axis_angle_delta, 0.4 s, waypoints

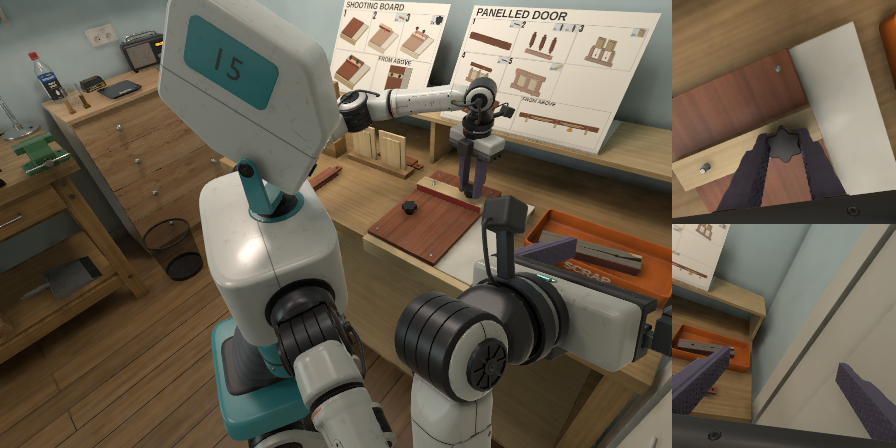R 374 -405 1238, 95 13 -29, 22 -92 33, 128. L 577 106 939, 1 0 -100, 20 -98 1, 35. Base. Camera 31 -559 1562, 19 74 -65, 93 -35 -13

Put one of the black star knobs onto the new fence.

right position: 0.0 0.0 0.0
left position: 0.0 -0.1 -0.2; rotation: 0.01 0.00 -1.00 52.6; gripper: 2.6
base: 0.0 0.0 0.0
